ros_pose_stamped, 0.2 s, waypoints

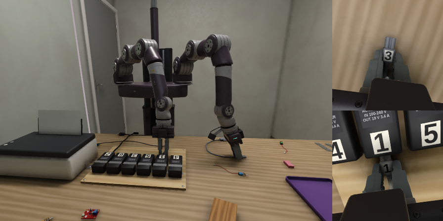R 424 110 32, 21 0 -98, 1 -100 0, 18. L 382 445 16, -2 34 -94, 100 7 1, 18. Base. Camera 1075 202 396, -96 -11 -24, -11 99 -2
right_pose: {position: {x: 0.4241, y: 0.1104, z: 0.0318}, orientation: {x: -0.995, y: -0.003, z: -0.104, w: 0.001}}
right_gripper: {position: 0.0179}
left_pose: {position: {x: 0.3822, y: 0.4446, z: 0.0161}, orientation: {x: -0.672, y: -0.720, z: -0.120, w: 0.123}}
left_gripper: {position: 0.0180}
base: {forward: 0.0000, left: 0.0000, turn_left: 0.000}

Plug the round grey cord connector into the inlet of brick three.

right_pose: {position: {x: 0.4317, y: 0.1106, z: 0.0309}, orientation: {x: -0.994, y: -0.002, z: -0.105, w: 0.000}}
right_gripper: {position: 0.0000}
left_pose: {position: {x: 0.3829, y: 0.4447, z: 0.0142}, orientation: {x: -0.672, y: -0.720, z: -0.120, w: 0.123}}
left_gripper: {position: 0.0000}
base: {forward: 0.0002, left: 0.0000, turn_left: 0.000}
